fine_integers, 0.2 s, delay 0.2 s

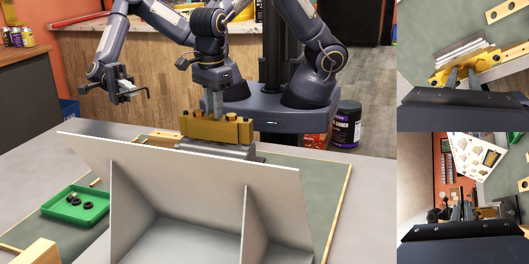R 543 -212 220, 49 87 0, 0 0 -100, 6. L 503 7 169, 0 0 -100, -49 -87 0, 25. Base. Camera 1363 422 542, -80 -43 -41, -44 89 -8
54281,-21166,21993,-15351,4023,-4027,571,50338,747,16913,-30382,7957,31,2521,0,0,0

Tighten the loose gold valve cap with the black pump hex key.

54283,-21165,21999,-15350,4024,-4026,0,50338,809,16943,-28702,12732,50,0,-5,2,0
